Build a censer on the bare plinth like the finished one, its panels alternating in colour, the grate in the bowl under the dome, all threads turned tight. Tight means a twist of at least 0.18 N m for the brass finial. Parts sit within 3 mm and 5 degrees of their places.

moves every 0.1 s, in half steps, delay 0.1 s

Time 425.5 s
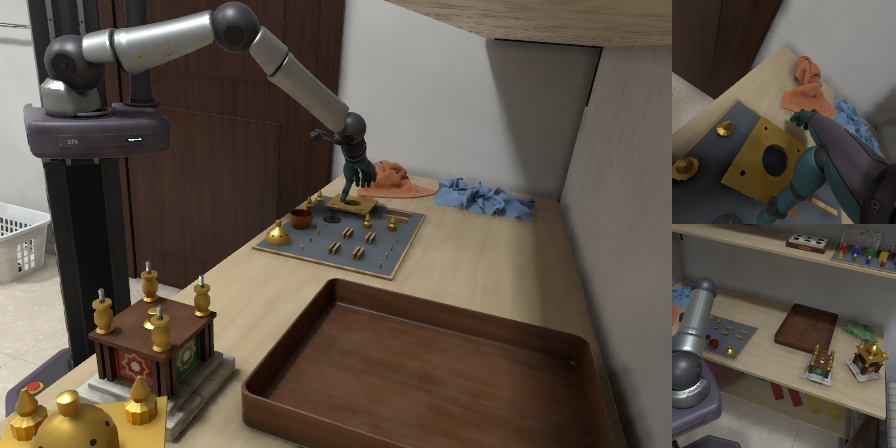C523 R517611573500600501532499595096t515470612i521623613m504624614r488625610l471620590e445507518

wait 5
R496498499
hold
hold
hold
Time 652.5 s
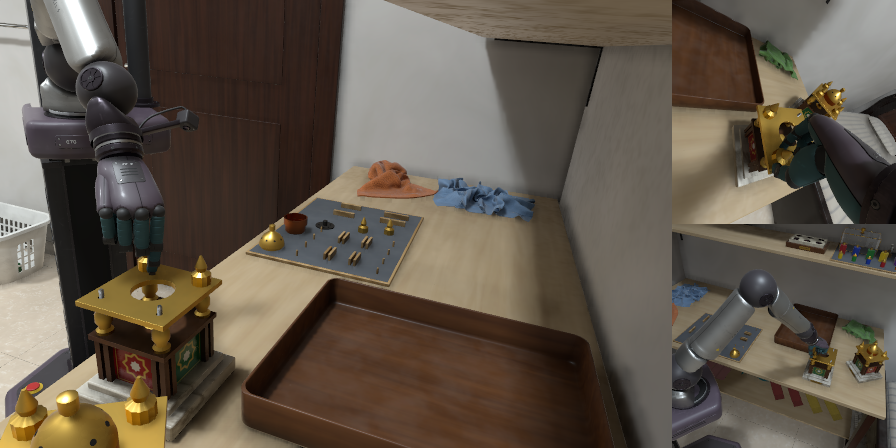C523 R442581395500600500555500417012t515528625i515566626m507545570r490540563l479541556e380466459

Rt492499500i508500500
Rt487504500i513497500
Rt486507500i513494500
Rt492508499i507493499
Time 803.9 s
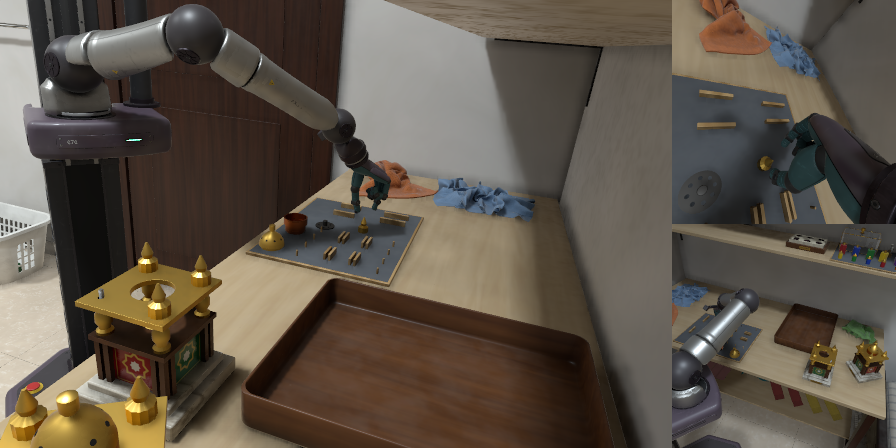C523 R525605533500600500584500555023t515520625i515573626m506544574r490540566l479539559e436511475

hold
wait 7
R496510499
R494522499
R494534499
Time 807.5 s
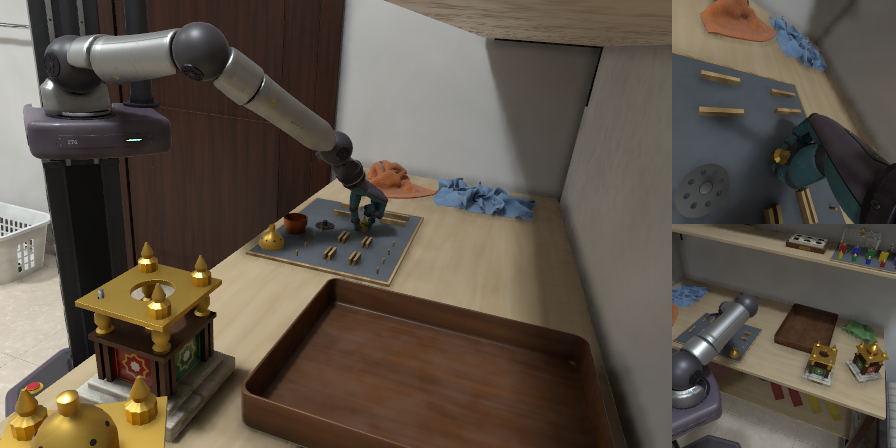C523 R525615532500600500584500555009t515529624i515563625m507544568r490540560l479540554e438516476

R496462501m500500497r500501497l500501498
R496476501
Rt500511497m500500497l500501498
hold
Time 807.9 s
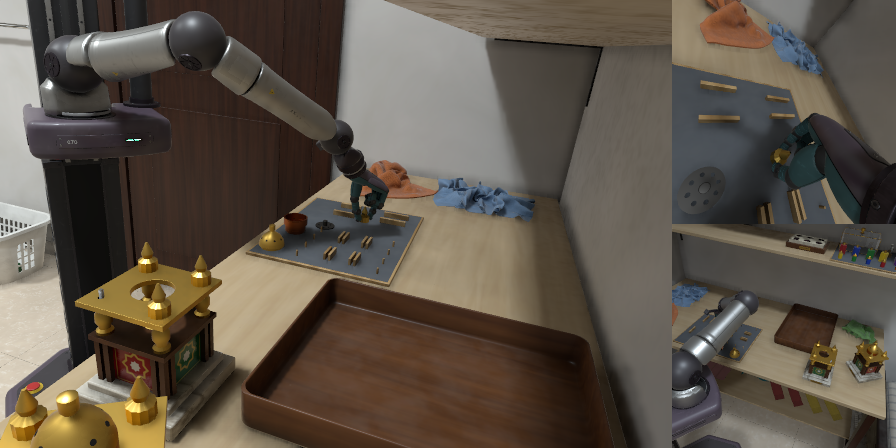C523 R525610532500600500584500555009t515529624i515563625m507544565r490541557l479541552e437513476

Rm500501498r499501499l500501499
hold
R498494500
R495476497
R490454487500502500500e486476484
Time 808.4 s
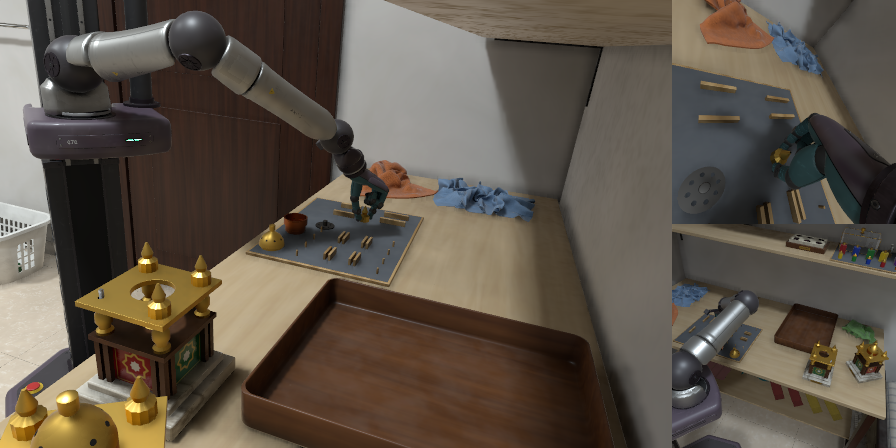C523 R525610532500600500584500555010t515529624i515563625m507545563r490542556l478542551e437513476

R474434461500510500500
R458422433500520500500
R444418409500526500500
R439416400500530500500
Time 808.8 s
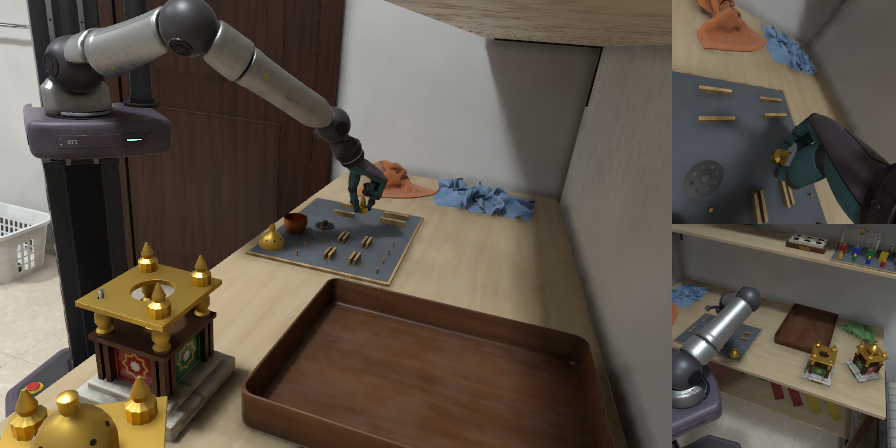C523 R521600525500600500587500549010t515529624i515563625m507545563r490542556l478542551e430500471

R436418392500530500500
R434420392500532500500
R433424388500532500500
R431428389500532502500
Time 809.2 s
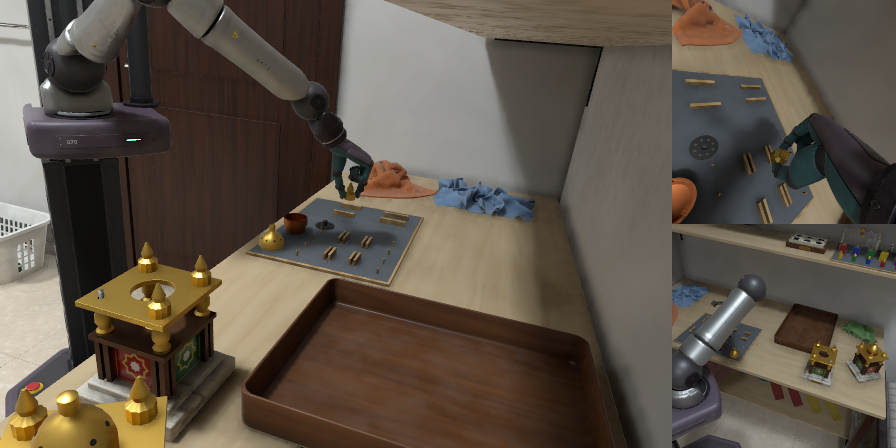C523 R511587508501600500594499533010t515529624i515563625m507545563r490542556l478542551e416483467

R431432385500532502500e407436475
R431436385500532502500e406444477
R429440383500532500500e406450481
R429444383500532500500e407454487
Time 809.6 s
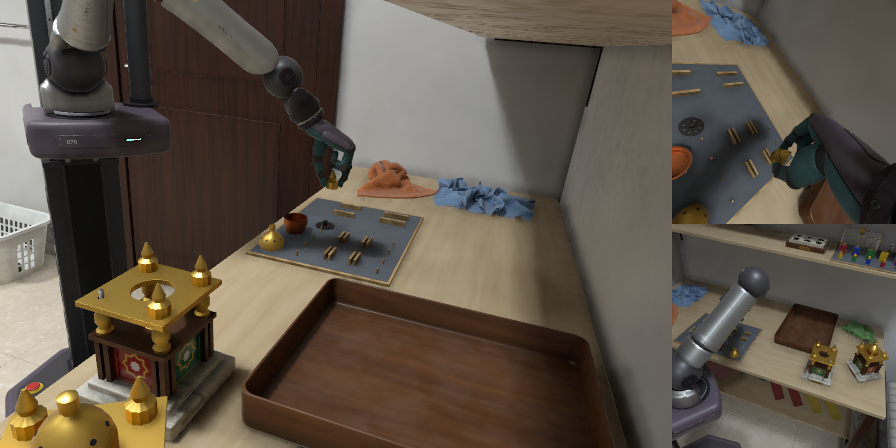C523 R500576489500600500599500515010t515530624i515563625m507545563r490542556l478542551e400472464

R428448381500532500500e410460491
R428454379500534500500e414466492
R428458377500534500500
R425462375500534500500
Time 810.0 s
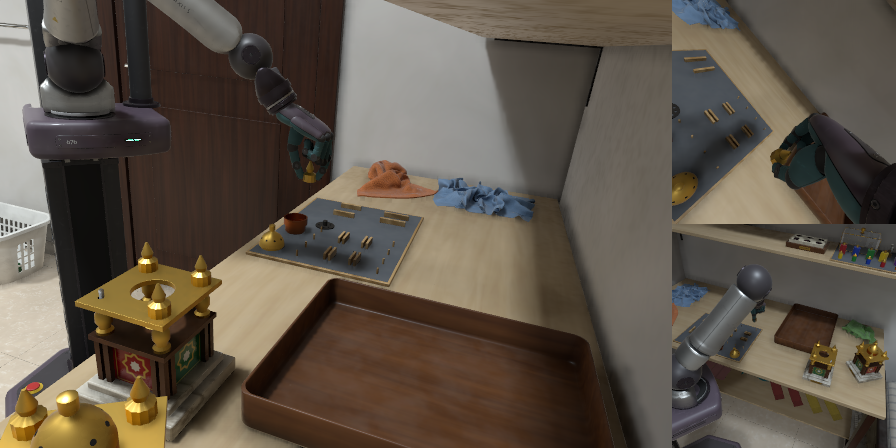C523 R490568471501600500600499499010t515530624i515563625m507545563r490542556l478542551e389467463

R425466375500534500500
R425472375500536500500
R423478374500538500500
R423484372500538502500
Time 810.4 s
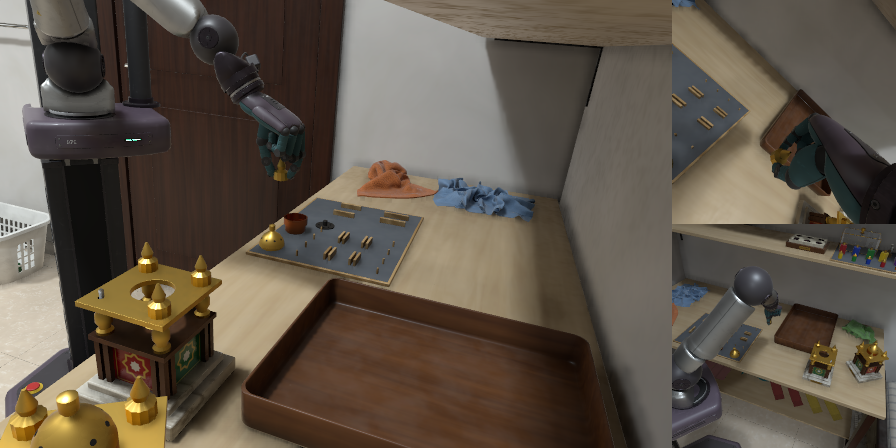C523 R478563451501600500598499479010t515530624i515563625m507545563r490542556l478542551e376463462

R423488372500538500500
R425492371498538500500e463500495
R425496371498538500500
R423502374500538500500
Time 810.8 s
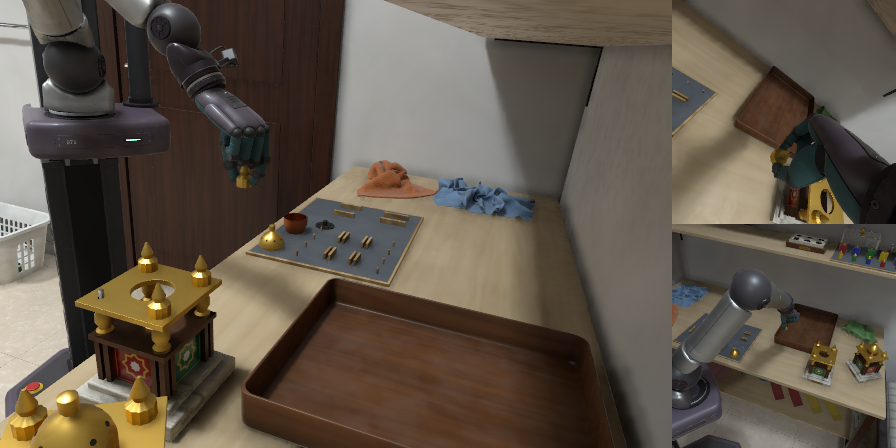C523 R465561427501600500590499456010t515530624i515563625m507545563r490542556l478542551e367462462

R423506374500538500500
R423512374500538500500
R425516373498538500500
R425522375500538500500
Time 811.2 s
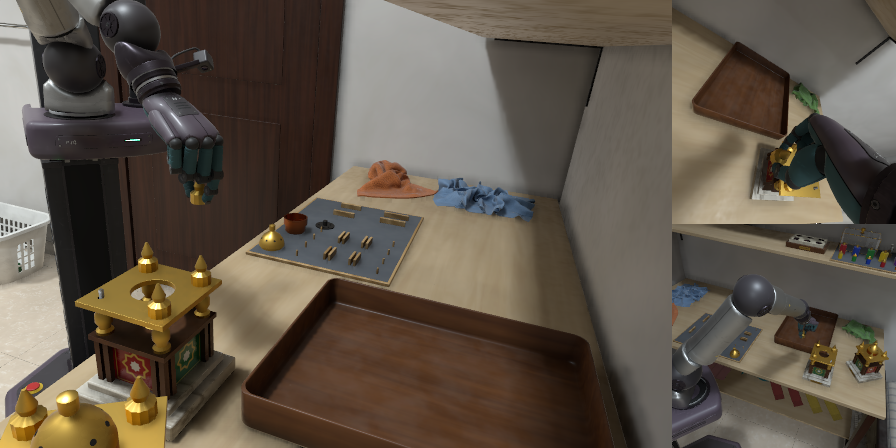C523 R454562408501600500580500440010t515530624i515563625m507545563r490542556l478542551e365463460

R425526375500536500500
R426530377500536500500
R434536390498532500500
R444542409498528500500e511536464
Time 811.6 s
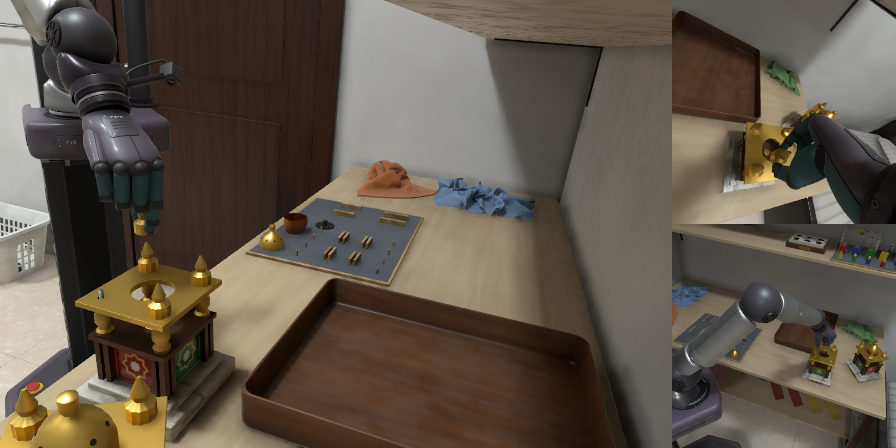C523 R442566387501600501565500424010t515530624i515563625m507545563r490542556l478542551e364468455

R463548441498518500500
R479548467
R492534489
hold
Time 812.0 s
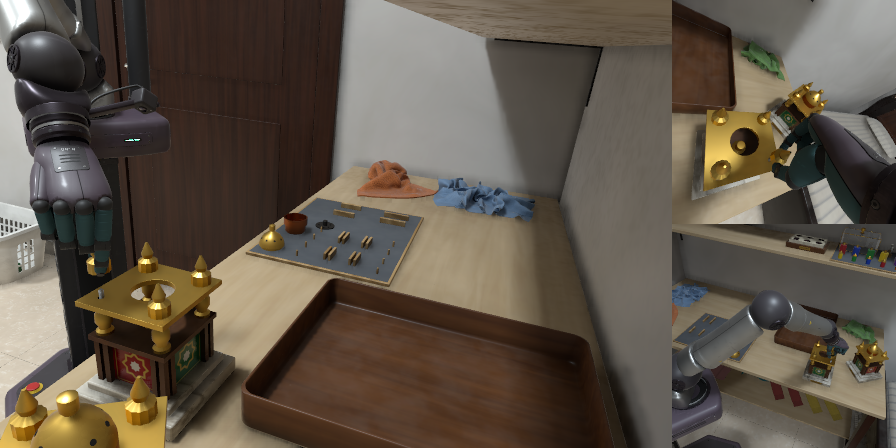C523 R435574375501600500555500417010t515530624i515563625m507545563r490542556l478542551e366473450

hold
R498500502
hold
hold
hold
